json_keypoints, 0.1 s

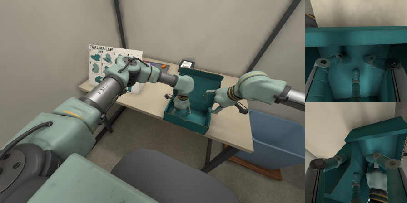R 594 -70 154, 40 30 -87, -65 75 -5, 51, tips 0 -33 147, 29 17 146, -29 17 147. L 573 71 14, 6 -3 -100, 87 48 4, 31, tips 0 25 144, 19 -10 142, -21 -12 143. Base. Camera 95 33 596, 62 29 -73, 42 -91 0
{"right": {"points": [545.7, -105.5, 257.4, 617.3, -96.5, 155.2, 571.1, -43.2, 152.0], "thumb": [0.0, -32.7, 146.6], "index": [29.1, 16.8, 146.5], "middle": [-29.0, 17.0, 146.8]}, "left": {"points": [565.3, 74.3, 133.6, 595.0, 82.9, 14.9, 550.4, 58.2, 12.9], "thumb": [0.0, 25.2, 143.8], "index": [18.8, -10.3, 142.0], "middle": [-20.6, -12.2, 143.4]}, "base": [0.0, 0.0, 0.000]}

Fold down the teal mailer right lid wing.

{"right": {"points": [559.7, -74.1, 255.7, 636.0, -69.3, 156.8, 597.2, -11.4, 154.3], "thumb": [0.0, -30.4, 146.2], "index": [29.1, 16.5, 146.5], "middle": [-28.8, 17.0, 146.9]}, "left": {"points": [563.8, 73.9, 119.1, 598.5, 85.3, 0.1, 540.6, 53.6, -1.5], "thumb": [0.0, 30.6, 146.4], "index": [26.7, -15.8, 146.7], "middle": [-26.0, -15.3, 146.0]}, "base": [-0.1, 0.0, 0.000]}
